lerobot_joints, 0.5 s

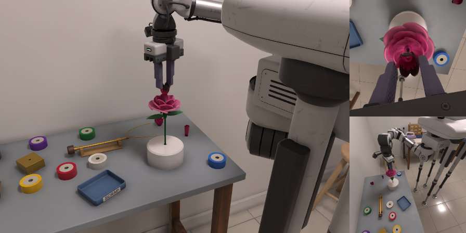R joints 65 110 -67 117 -61 100 -129, 619 -4 274, 0 0 -100, 13 -99 0, 32. Torso joints 599. Base. Camera -34 492 588, 69 -56 -46, -63 -78 1
{"j1.pos": 65.0, "j2.pos": 110.3, "j3.pos": -66.7, "j4.pos": 116.6, "j5.pos": -60.7, "j6.pos": 100.1, "j7.pos": -128.7, "grip.pos": 29, "t1.pos": 598.7, "forward.pos": 0.0, "left.pos": 0.0, "turn_left.pos": 0.0}

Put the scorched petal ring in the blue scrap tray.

{"j1.pos": 64.6, "j2.pos": 111.6, "j3.pos": -65.0, "j4.pos": 114.6, "j5.pos": -59.1, "j6.pos": 101.8, "j7.pos": -128.8, "grip.pos": 29, "t1.pos": 598.7, "forward.pos": 0.0, "left.pos": 0.0, "turn_left.pos": 0.0}
